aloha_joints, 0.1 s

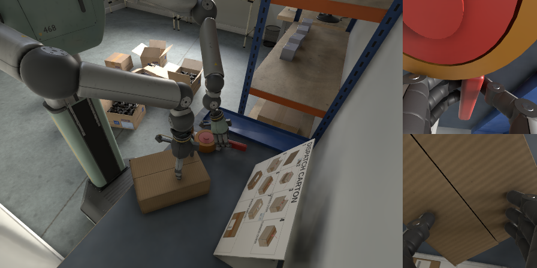R joints 82 -3 -114 62 -65 5 42, 548 30 122, -2 1 -100, -42 91 2, 91, tips 0 -55 145, 23 53 147, 0 53 146, -23 54 147. L joints 74 38 -121 82 -37 -26 58, 590 299 34, 36 11 -93, -30 96 0, 16, tips 0 18 144, 23 -15 146, 0 -16 146, -23 -17 146. Torso joints 876. Base. Camera 860 -330 776, -38 58 -72, 82 58 4
[1.297, 0.666, -2.110, 1.425, -0.643, -0.451, 1.019, 0.13, 0.000, 0.018, 0.144, 0.023, -0.015, 0.146, 0.000, -0.016, 0.146, -0.023, -0.017, 0.146, 1.430, -0.045, -1.994, 1.078, -1.135, 0.087, 0.735, 0.72, 0.000, -0.055, 0.145, 0.023, 0.053, 0.147, 0.000, 0.053, 0.146, -0.023, 0.054, 0.147, 0.876, 0.000, 0.000, 0.000]

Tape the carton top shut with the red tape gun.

[1.300, 0.689, -2.110, 1.449, -0.615, -0.458, 1.009, 0.01, 0.000, -0.010, 0.130, 0.023, 0.001, 0.140, 0.000, -0.001, 0.141, -0.023, -0.002, 0.140, 1.415, -0.041, -2.001, 1.055, -1.117, 0.104, 0.706, 0.72, 0.000, -0.055, 0.146, 0.023, 0.053, 0.147, 0.000, 0.053, 0.146, -0.023, 0.049, 0.147, 0.875, 0.000, 0.000, 0.000]
